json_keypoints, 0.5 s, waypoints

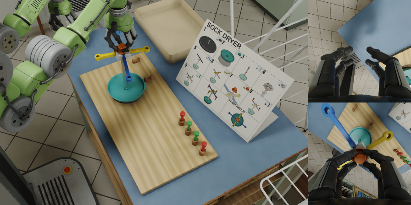R 506 26 281, 0 0 -100, 68 -74 0, 13, tips 18 -14 147, 18 15 147, -18 16 147, -18 -16 147. L 384 375 153, 0 0 -100, 82 -58 0, 31, tips 19 24 147, 18 -24 147, -18 -24 147, -18 24 147. Base. Camera 190 -810 1108, 29 53 -80, 88 -47 0
{"right": {"points": [506.8, 26.1, 400.9, 495.1, 38.3, 280.9, 517.6, 13.8, 280.8], "thumb": [18.1, -13.8, 147.0], "index": [18.4, 15.4, 146.8], "middle": [-18.4, 15.7, 146.7], "ring": [-18.4, -15.9, 146.8]}, "left": {"points": [384.1, 374.8, 273.0, 404.6, 359.7, 153.0, 362.6, 389.4, 153.1], "thumb": [18.5, 23.7, 146.6], "index": [18.4, -23.8, 146.5], "middle": [-18.4, -24.3, 146.8], "ring": [-18.4, 23.6, 146.6]}, "base": [0.0, 0.0, 0.000]}

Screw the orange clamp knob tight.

{"right": {"points": [506.7, 26.0, 398.6, 500.9, 38.1, 278.6, 511.0, 13.8, 278.6], "thumb": [18.1, -8.5, 145.9], "index": [18.4, 9.7, 146.1], "middle": [-18.4, 7.3, 145.9], "ring": [-18.4, -7.1, 146.9]}, "left": {"points": [383.5, 374.0, 272.3, 403.8, 359.1, 152.3, 362.3, 389.0, 152.4], "thumb": [18.5, 23.0, 146.6], "index": [18.4, -23.3, 146.5], "middle": [-18.4, -24.8, 147.6], "ring": [-18.4, 24.0, 147.4]}, "base": [0.2, 0.0, 0.000]}
